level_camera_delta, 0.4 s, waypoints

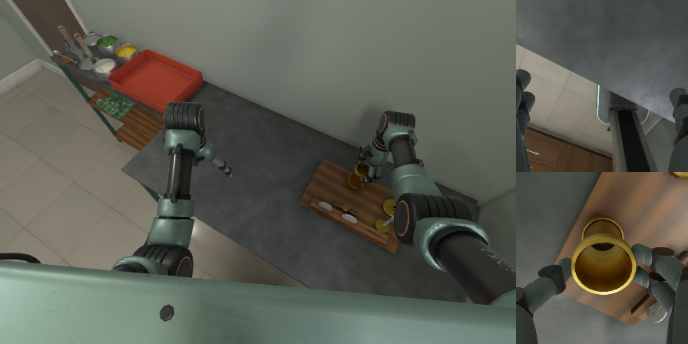R 372 747 444, 0 100 0, 7 0 -100, 50, tips 0 -34 145, 12 34 146, -12 34 146. L -158 644 374, 0 100 0, 100 0 -8, 126, tips 0 75 145, 12 -74 147, -12 -74 147. Base. Camera 862, 0 86 50, 100 0 0

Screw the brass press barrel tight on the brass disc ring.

R500500500500503501487t500501500i500499500m500499500 L500500500500500500500 B500500500
